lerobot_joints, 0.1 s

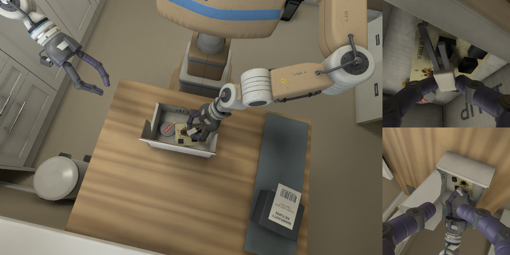R joints 75 69 -51 110 -70 19 -52, 430 -271 1051, 33 65 -69, -90 0 -43, 22, tips 0 -20 146, 0 19 146. L joints 84 13 -96 89 -53 -16 14, 454 -1 869, 28 -42 -87, 83 56 0, 15, tips 0 17 145, 0 -15 146. Torso joints 491. Base. Camera 641 5 1547, -28 -1 -96, -20 98 5
{"right_j1.pos": 75.1, "right_j2.pos": 68.7, "right_j3.pos": -51.5, "right_j4.pos": 109.7, "right_j5.pos": -69.8, "right_j6.pos": 18.9, "right_j7.pos": -52.5, "right_grip.pos": 18, "right_thumb_x.pos": 0.0, "right_thumb_y.pos": -19.8, "right_thumb_z.pos": 145.9, "right_index_x.pos": 0.0, "right_index_y.pos": 19.2, "right_index_z.pos": 146.2, "left_j1.pos": 84.4, "left_j2.pos": 13.0, "left_j3.pos": -96.2, "left_j4.pos": 89.1, "left_j5.pos": -52.8, "left_j6.pos": -15.6, "left_j7.pos": 14.2, "left_grip.pos": 12, "left_thumb_x.pos": 0.0, "left_thumb_y.pos": 16.7, "left_thumb_z.pos": 145.3, "left_index_x.pos": 0.0, "left_index_y.pos": -15.1, "left_index_z.pos": 145.9, "t1.pos": 490.6, "forward.pos": 0.0, "left.pos": 0.0, "turn_left.pos": 0.0}

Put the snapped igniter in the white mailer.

{"right_j1.pos": 75.1, "right_j2.pos": 68.7, "right_j3.pos": -51.5, "right_j4.pos": 109.6, "right_j5.pos": -69.8, "right_j6.pos": 19.0, "right_j7.pos": -52.5, "right_grip.pos": 18, "right_thumb_x.pos": 0.0, "right_thumb_y.pos": -19.8, "right_thumb_z.pos": 145.8, "right_index_x.pos": 0.0, "right_index_y.pos": 19.1, "right_index_z.pos": 146.1, "left_j1.pos": 83.6, "left_j2.pos": 12.9, "left_j3.pos": -96.6, "left_j4.pos": 88.7, "left_j5.pos": -52.0, "left_j6.pos": -16.1, "left_j7.pos": 13.5, "left_grip.pos": 0, "left_thumb_x.pos": 0.0, "left_thumb_y.pos": 11.6, "left_thumb_z.pos": 144.3, "left_index_x.pos": 0.0, "left_index_y.pos": -7.9, "left_index_z.pos": 143.8, "t1.pos": 490.7, "forward.pos": 0.1, "left.pos": 0.1, "turn_left.pos": 0.0}
